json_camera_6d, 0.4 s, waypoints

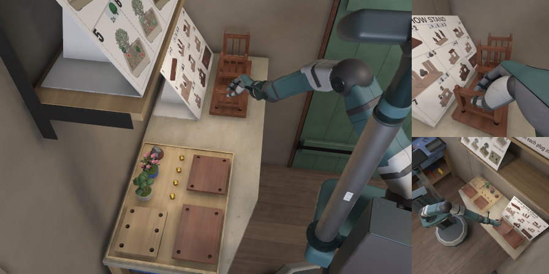R 92 -173 1476, -67 37 65, 13 -79 60, 9, tips 14 35 125, 21 59 125, 4 59 126. Base. Camera 2010, 0 -63 -77
{"arm": {"position": [0.092, -0.173, 1.476], "rotation": [-0.734, -0.483, -0.476, 0.135, -0.792, 0.596], "gripper": 0.009, "thumb": [0.014, 0.035, 0.125], "index": [0.021, 0.059, 0.125], "middle": [0.004, 0.059, 0.126]}, "base": [0.000, 0.000, 0.000]}

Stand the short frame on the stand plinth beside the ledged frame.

{"arm": {"position": [0.092, -0.167, 1.484], "rotation": [-0.732, -0.489, -0.474, 0.136, -0.787, 0.602], "gripper": 0.000, "thumb": [0.014, 0.045, 0.122], "index": [0.021, 0.054, 0.124], "middle": [0.004, 0.054, 0.124]}, "base": [0.000, 0.000, 0.000]}
